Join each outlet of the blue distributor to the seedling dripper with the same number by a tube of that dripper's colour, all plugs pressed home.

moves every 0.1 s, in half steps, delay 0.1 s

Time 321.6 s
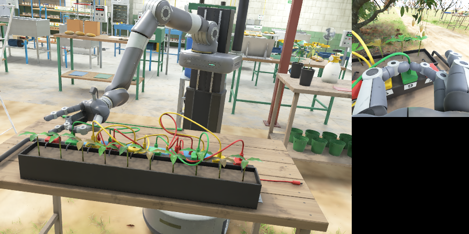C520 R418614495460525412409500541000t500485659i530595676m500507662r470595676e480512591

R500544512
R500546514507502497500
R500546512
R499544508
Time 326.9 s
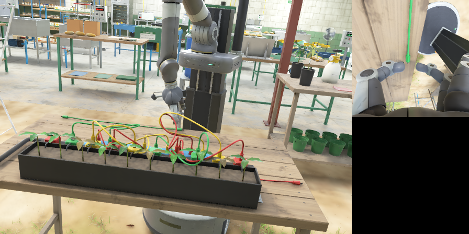C520 R513635595524597507505491599024t500475657i530624658m500523660r470623658e500470602

hold
hold
hold
R500520500
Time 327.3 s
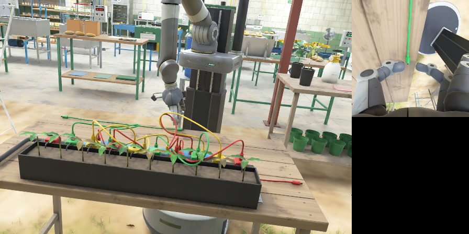C520 R513635595523597507505491599024t500475657i530624658m500523660r470623658e499470602

R502538500
R502540500500498500500
R500532500
R502526500
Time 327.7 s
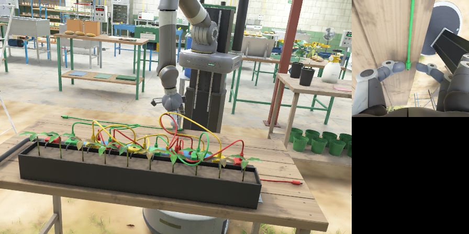C520 R513643595524597508504491600024t500475657i530624658m500523660r470623658e495478598

R500524500
R500514500
R500506500
R500504502t500499502
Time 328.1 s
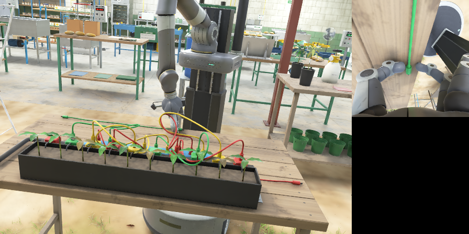C520 R513646595523597507504492600024t500476656i530624658m500523660r470623658e493481597

hold
hold
Rt500503502m500495500r500501498
hold
Rt500504501m500495500
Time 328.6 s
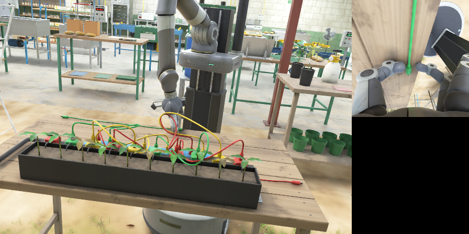C520 R513646595523597507504492600021t500477657i530624658m500521660r470622660e492481597

Rt500503501m500495500
Rm500495500
Rt500502501m500495500
Rt500503501m500495500
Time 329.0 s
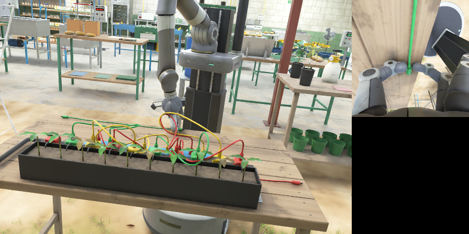C520 R513646595523597507504492600011t500480657i530624658m500515660r470619662e492481597

Rt500503501m500495500
Rt500503501m500495500
Rt500499500m500498498
Rt500503498i500498502m500493495r500502498
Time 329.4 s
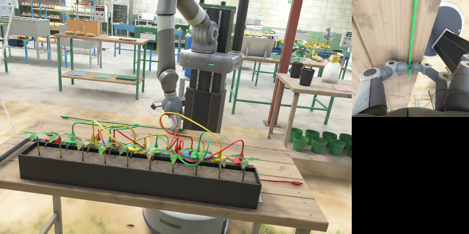C520 R513646595523597507504492600006t500482657i530624658m500511661r470619662e492480597

Rt500506497i500493505m500489493r500498501
R502502502t500507497i500490508m500488493r500495504
R502498502t500507497m500489494r500495504
R502484502t500507497i500492506r500496503
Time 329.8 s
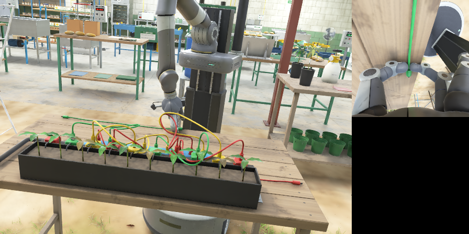C520 R513646595523597507505492600002t500483656i530616664m500508658r470612667e492481597

R500458500t500505499i500492505m500493497r500497502
R497432495500496502500t500503500i500492505m500496499r500497502
R493412491495488505500t500504499i500492505m500495498
R490412486490480509500t500505498i500492505m500492496r500499501
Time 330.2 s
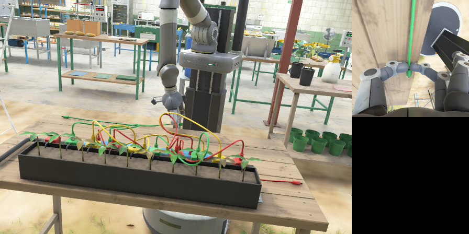C520 R513635594522597507502492600002t500483657i530607670m500508659r470608670e502467603

R483430481488474512500t500506497i500492504m500491495
R478448474488470512500t500507497m500489494
R473458469487468514500m500488494
R470464464485468514500t500508496i500496502m500487493
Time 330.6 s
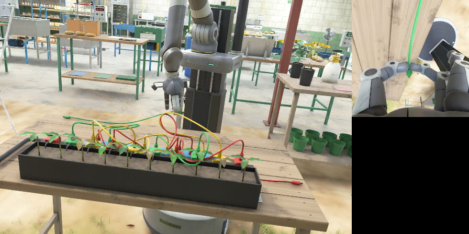C520 R509621590512599501482501598001t500484657i530598675m500508659r470607671e513456611

R464470459484470513500
R458478450483470515500t500509495
R453484443481472515500t500509496
R450488439481474517500
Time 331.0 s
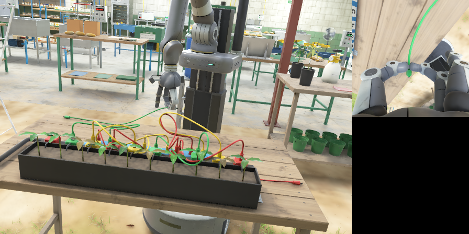C520 R500615579502600490459510591000t500484658i530595676m500508660r470606671e513453615

R446492438481474519500
R446492434480476521500
R444492434478480523500
R444492434478482523500
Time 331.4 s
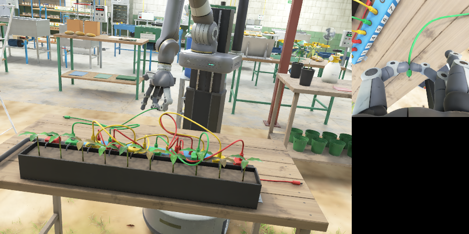C520 R488613565491597475441515579000t500484658i530595677m500508660r470606672e508455615

R446492438478482525500e479516490
R448492438477486527500
R452492439475488526500
R451494443475490528500
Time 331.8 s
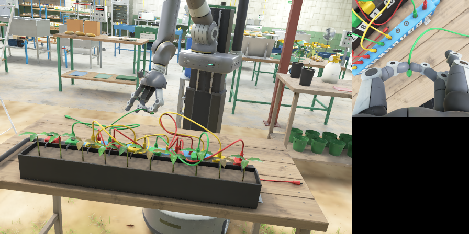C520 R476611550478588458429515569000t500484658i530595677m500508660r470606672e504459612

R451494445475490528500
R455494446475492528500
R456494448475492528500
R458498450473492528500
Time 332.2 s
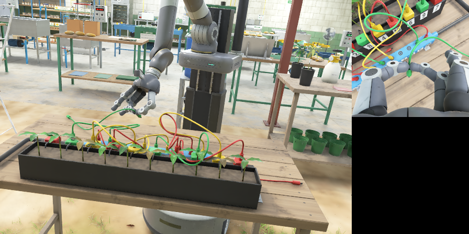C520 R465609538465573442421511560000t500484658i530595677m500508660r470606672e500466606

R459500452473494528500
R463506457473494528500
R468514460473492528500
R472534463474494524500e459594456
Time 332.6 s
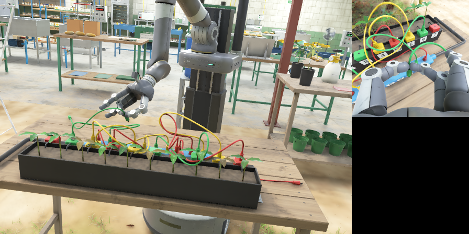C520 R456609527456552427416505554000t500484658i530595677m500508660r470606672e492479599

R475558465476494522500
R484568473483496515500
R493560485491498507500
R499540494
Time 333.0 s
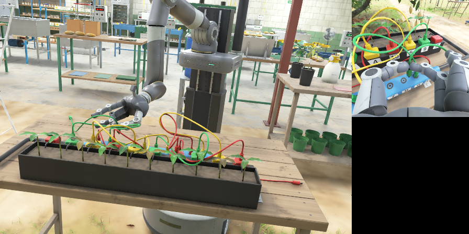C520 R452620520453535419413500550000t500484658i530595677m500508660r470606672e485500592

R502520500t500508496m500488493
R500508500t500507496i500499500m500489494
R500502500t500504498m500493497
hold
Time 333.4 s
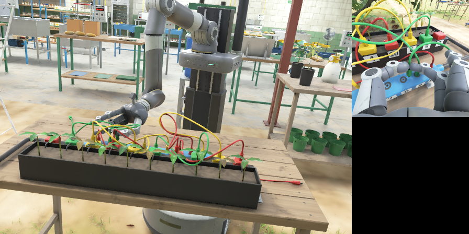C520 R452624519454534418413501550000t500484658i530594677m500508660r470606672e484503591

hold
R515502496i500501500
R527504495
R523506496
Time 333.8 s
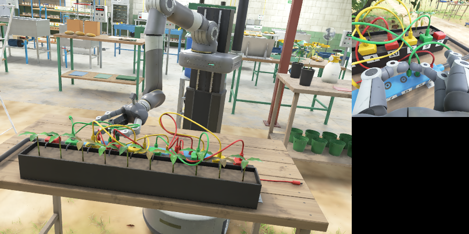C520 R454625519454535418413501550001t500484658i530594677m500508661r470606672e485503590

R511506498500500502500
R500508498
R496510497
R496510497
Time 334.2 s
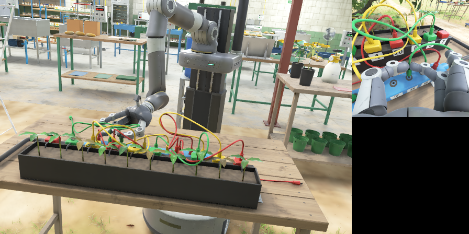C520 R456626518453534418413500550001t500484658i530595677m500508661r470606672e485505589

R498510498
R498510498e505508493
R500508500
R503508507
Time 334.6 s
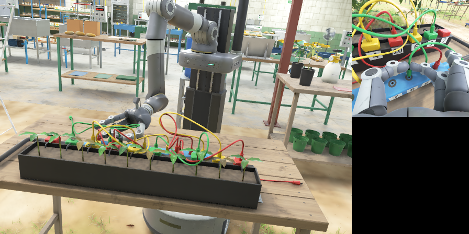C520 R455628517453534418413500550001t500484658i530595677m500508661r470606672e485507588

R504508513t500506497m500491495
R506510515m500490494
R507512515t500507496m500489493
R506510513t500508495m500487492
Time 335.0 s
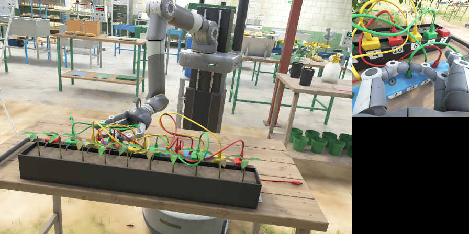C520 R456628519453533418413500550001t500484659i530595677m500508661r470606672e484508589

Rt500509495m500486492
Rt500510494m500485491
hold
hold
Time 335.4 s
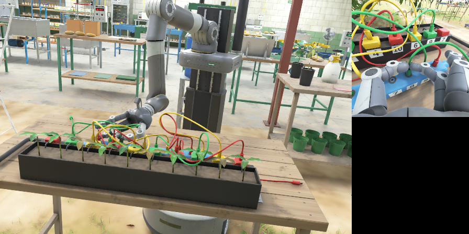C520 R456628519453533418413500550001t500484659i530595677m500508661r470606672e484508589

R505520509
R506530511
R508536514
R508536514
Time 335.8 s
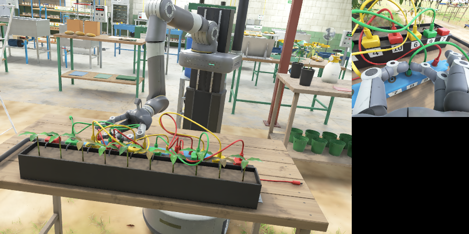C520 R456630520453532418413500549001t500484659i530595677m500508661r470606672e483510589

R508542514
R508544514
R506544511
R505542509
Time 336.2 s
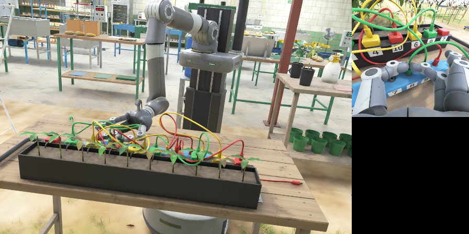C520 R456630519453531417413499549001t500484658i530595677m500508660r470606672e483511589

R503530507
R501512506
R499504504
R497500504
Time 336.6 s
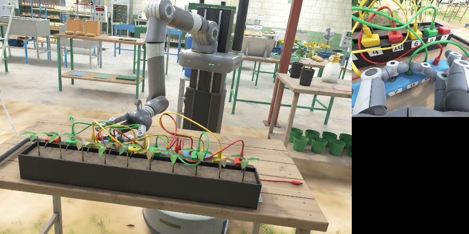C520 R456630519454534418413501549001t500484658i530595677m500509661r470606672e484509589

R498498502
hold
hold
Rt500508495i500503498m500487492r500503498
Rt500501498i500514492m500498496r500510493
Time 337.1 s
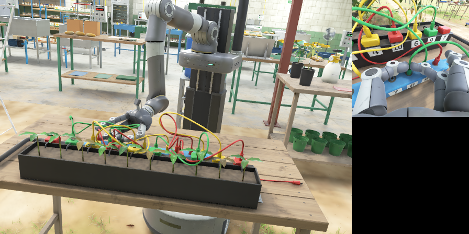C520 R456630519453534418413500550001t500484658i530595677m500508661r470606672e484509589

Rt500494499i500517491m500510498r500516487
R500500500t500491500i500522486m500514499
Rt500491500i500517488m500514501r500509492
Rt500494500i500512490m500508501r500508493
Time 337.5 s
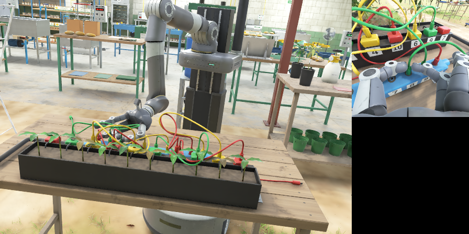C520 R456630520453534418413500550017t500478658i530615665m500518659r470616664e484509589

Rt500498500m500502500
Ri500503497r500507494
Rr500503497
Rr500505496
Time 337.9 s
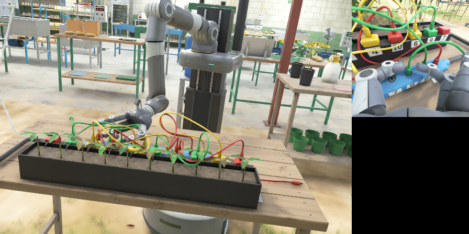C520 R456630519453534418413500550025t500475658i530624657m500523660r470621661e484509589

R506494511r500505496
R515486531r500505496e501484504
R520474550502500498500
R520462560504500499500
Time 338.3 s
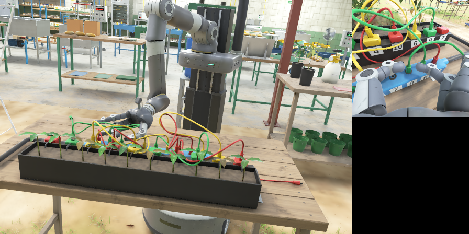C520 R458628524453534418413500550025t500475658i530624657m500523660r470624657e484505591

R511456565513500496500r500501499
R499454565523500494500
R488460559532502491500
R480472547536502490500
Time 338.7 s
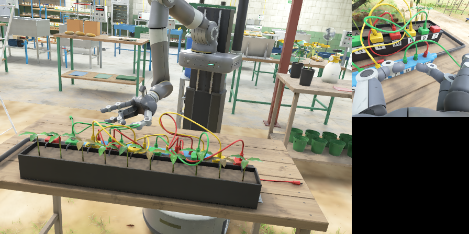C520 R460619538455546424413497550025t500475658i530624657m500523660r470623658e488485597

R471484538537502488500
R464490532537502488500
R458492533538502490500
R456492533538502490500
